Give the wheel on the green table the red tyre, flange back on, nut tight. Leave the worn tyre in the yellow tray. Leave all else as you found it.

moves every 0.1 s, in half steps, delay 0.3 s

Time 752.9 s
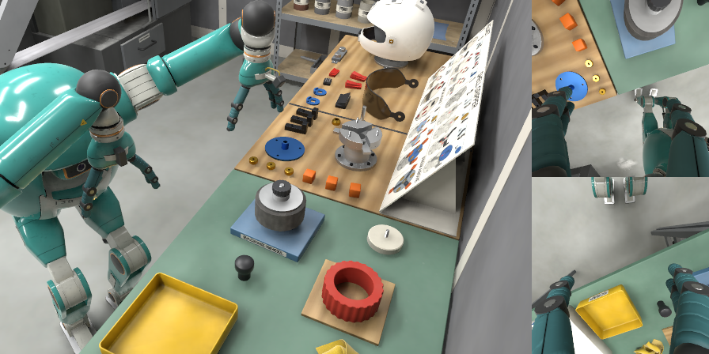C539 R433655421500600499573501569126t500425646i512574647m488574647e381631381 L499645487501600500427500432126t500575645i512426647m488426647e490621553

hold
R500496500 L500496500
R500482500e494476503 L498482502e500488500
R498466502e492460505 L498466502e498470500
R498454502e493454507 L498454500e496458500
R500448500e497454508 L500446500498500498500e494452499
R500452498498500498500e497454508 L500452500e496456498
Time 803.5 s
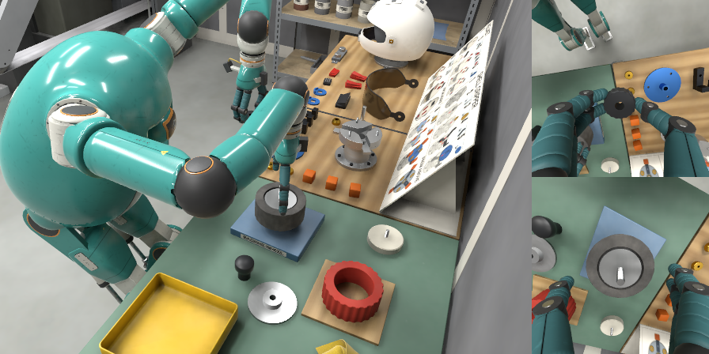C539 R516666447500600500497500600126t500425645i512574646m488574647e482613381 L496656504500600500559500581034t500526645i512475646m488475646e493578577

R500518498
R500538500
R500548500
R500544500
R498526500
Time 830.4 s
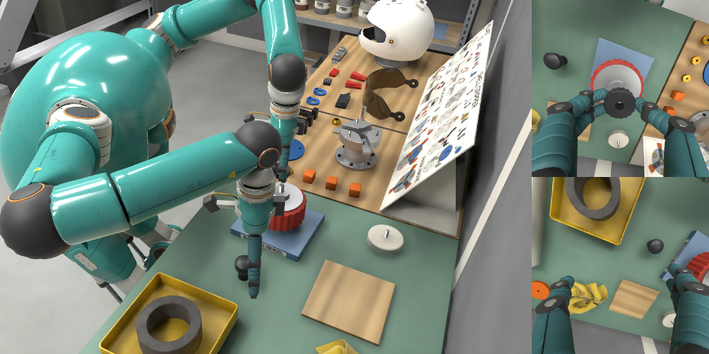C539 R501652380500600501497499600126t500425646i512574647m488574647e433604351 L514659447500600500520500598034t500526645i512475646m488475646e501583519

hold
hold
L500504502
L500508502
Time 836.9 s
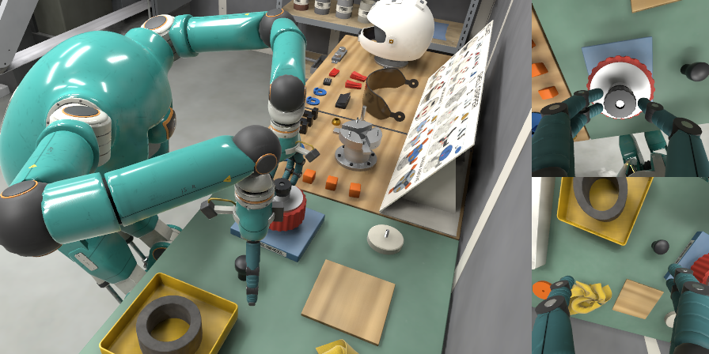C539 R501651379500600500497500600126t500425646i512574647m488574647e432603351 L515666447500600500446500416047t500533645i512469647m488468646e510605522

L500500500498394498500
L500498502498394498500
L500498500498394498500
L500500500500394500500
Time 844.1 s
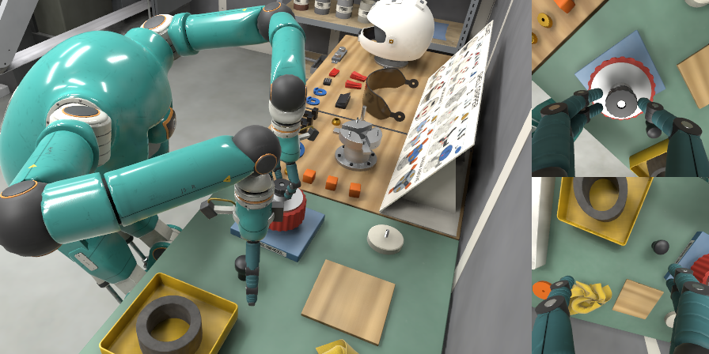C539 R501652379500600500497500600126t500425646i512574647m488574647e432603351 L515666447500600500563500422048t500533645i512468647m488468647e509600521

L502500500500390500500
L500500500498392500500
L500498500498392498500
L500498500498390498500
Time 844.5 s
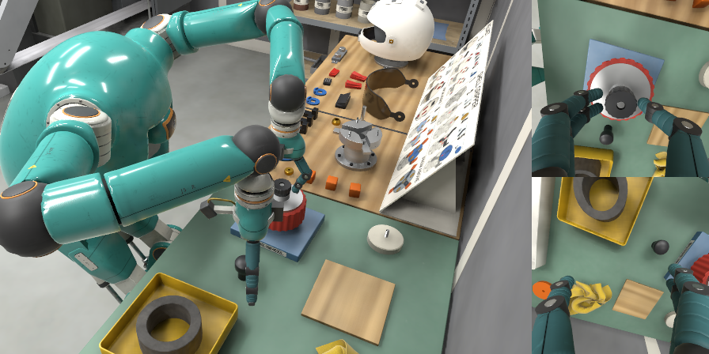C539 R501651379500600500497500600126t500425646i512574647m488574647e432604351 L515667447500600500598500482048t500533645i512468647m488468647e508596521

L500500500498398498500t500496500i500504500m500504500
L500500500500430500500i500505500m500505500
L500500500500466500500t500496500i500505500m500505500
L500500500500484500500t500496500i500505500m500505500
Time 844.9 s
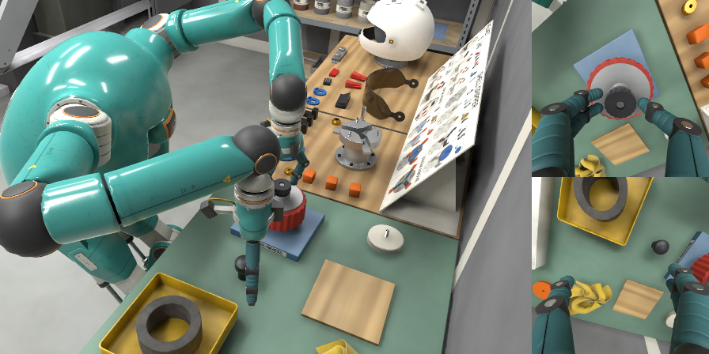C539 R501652379500600500497500600126t500425646i512574647m488574647e432604351 L515666447500600500581500559048t500533645i512468647m488468647e506592520

L500500500500490500500t500501500i500505500m500505500
L500500500500492500500i500501500m500501500
L500500500500502500500t500491498i500506498m500506498
L500500502500544500500t500480494i500512496m500512496
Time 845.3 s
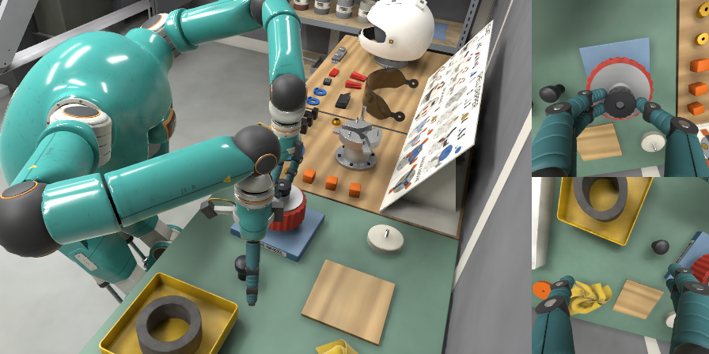C539 R501652379500600500497500600126t500425646i512574647m488574647e432604351 L515666447500600500562500579039t500530646i512474647m488474647e505590520

L500500502500586500500t500474491i500517494m500517494
L500500500502606502500m500517495
L500500500502610502500i500518494m500518494e508518503
L498500500502612502500
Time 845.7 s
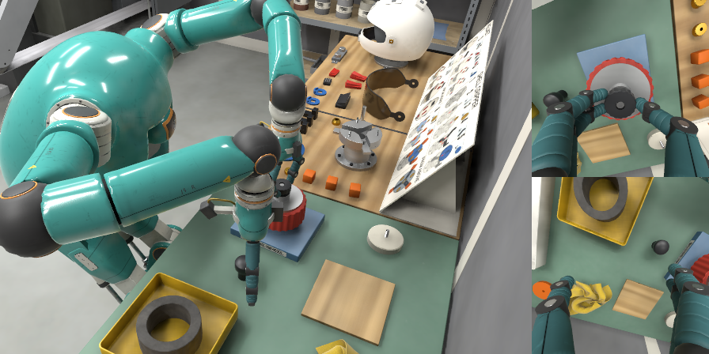C539 R501652379500600500497500600126t500425646i512574647m488574647e432604351 L515667447500600499583500556035t500527645i512475646m488475646e506592521

L498500500502612500500
L498500500502612502500
L498500500500612502500
L498500500500610502500
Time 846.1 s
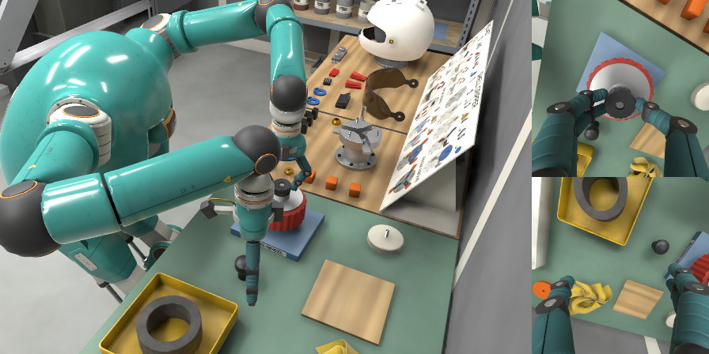C539 R501652379500600500497500600126t500425646i512574647m488574647e432603351 L515667447500600500599500487035t500527645i512475646m488475646e507595521

L496500500502610502500e504512500
L496500500502612502500
L496500500502612502500
L496500502502612502500
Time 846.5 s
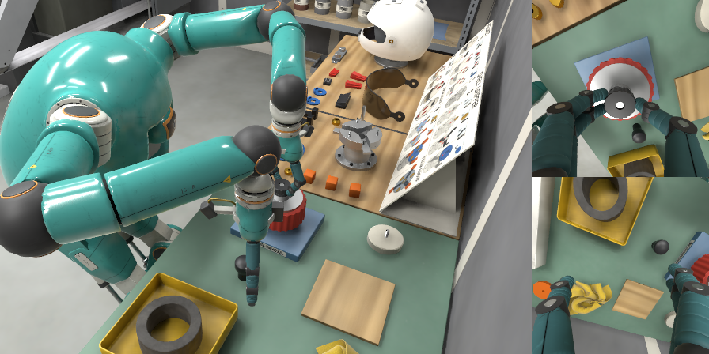C539 R501652379500600500497500600126t500425646i512574647m488574647e432603351 L515667447500600499558499418035t500527645i512475646m488475646e509600522

L496500502502612502500
L496500502502610502500
L496500502502610502500e502506496
L496500502502612502500
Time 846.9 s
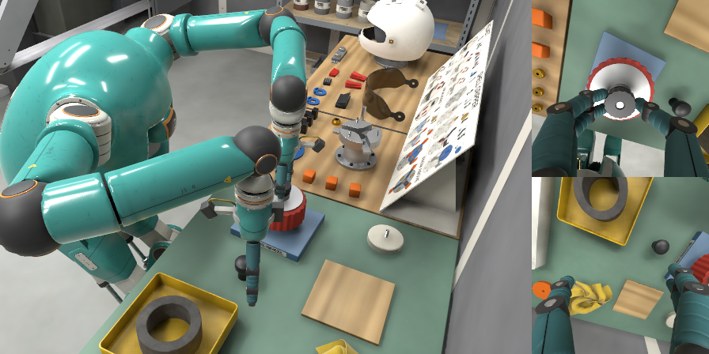C539 R501652379500600500497500600126t500425646i512574647m488574647e432603351 L515667447500600499478499402035t500527645i512475646m488475646e510603522

L498500502502612500500
L498500502502612500500
L498500502502610502500
L498500502502610502500
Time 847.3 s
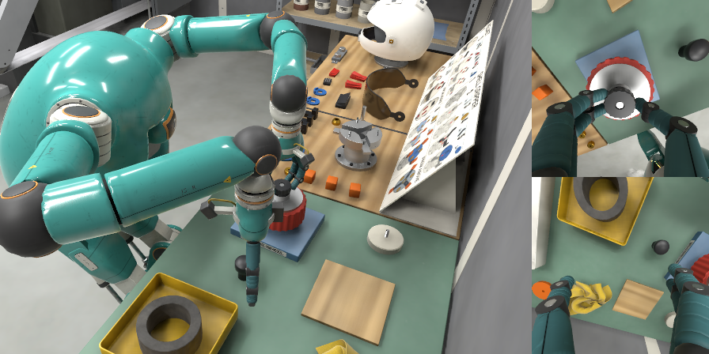C539 R501652379500600500497500600126t500425646i512574647m488574647e432603351 L515667447500600499413499450035t500527645i512475646m488475646e511606522

L498500502502612500500
L498500502502612500500
L498500500502610500500e500502500
L498500500502610502500
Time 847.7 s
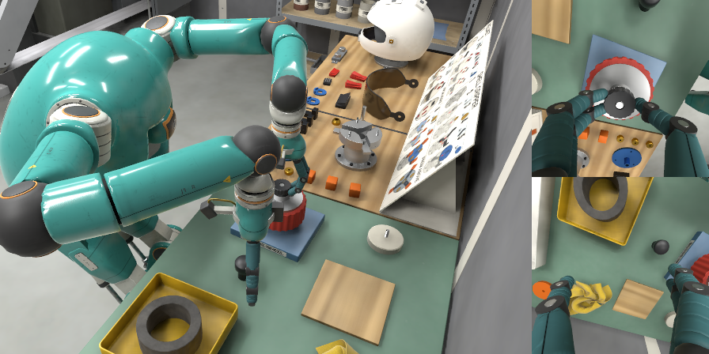C539 R501652379500600500497500600126t500425646i512574647m488574647e432603351 L515667447500600499405500530035t500527645i512475646m488475646e512609522

L498500500502604502500t500483494i500514496m500514496
L498500500502568500500t500494499i500505499m500505499
L498500500500530500500t500501500i500499500m500499500
Lt500502500i500498500m500498500
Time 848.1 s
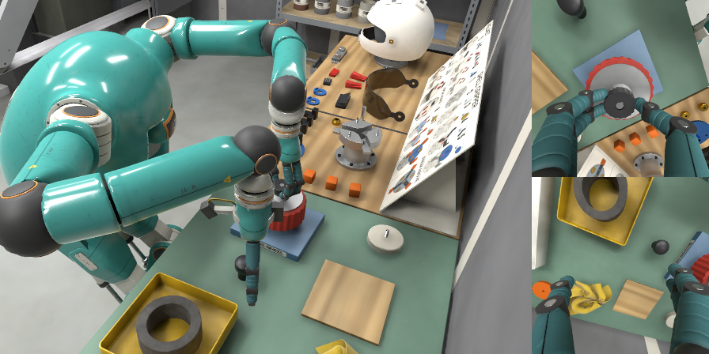C539 R501652379500600500497500600126t500425646i512574647m488574647e432603351 L515667447500600500457500590035t500527645i512475646m488475646e512610522

Lt500503500i500497500m500497500
Lt500503500i500497500m500497500
hold
L502500500500492500500i500497500m500498500
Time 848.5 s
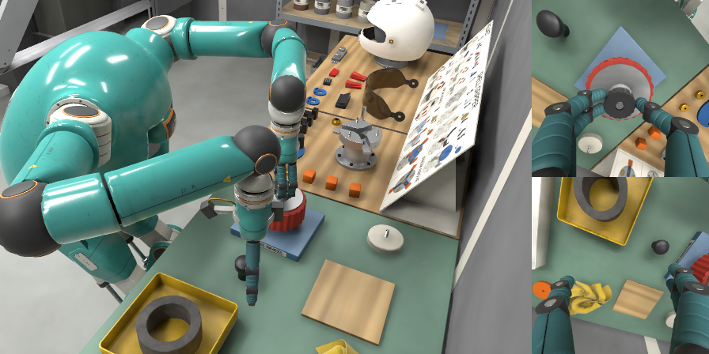C539 R501652379500600500497500600126t500425646i512574647m488574647e432603351 L515667447500600500479500598040t500530645i512472646m488472646e512611522

L502500500500454500500t500501500m500498500
L500500500500414498500
L500500500500396498500
L500500500498392498500t500501500m500499500
L500500500498390498500
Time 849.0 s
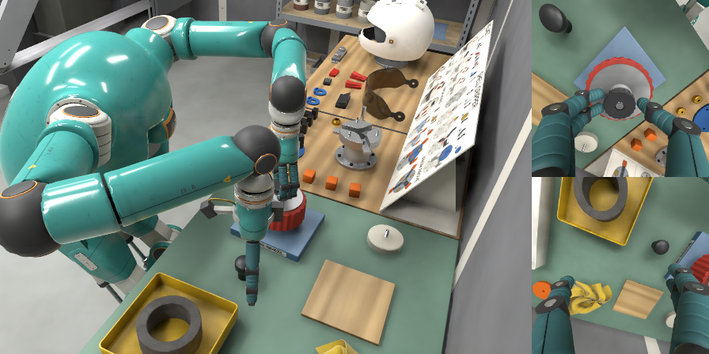C539 R501652379500600500497500600126t500425646i512574647m488574647e432603351 L515667447500600500456500590046t500532645i512469647m488469646e512611522

L500500500498390498500e498486498
L500500500498392498500
L500500500500392498500
L500498502500392500500
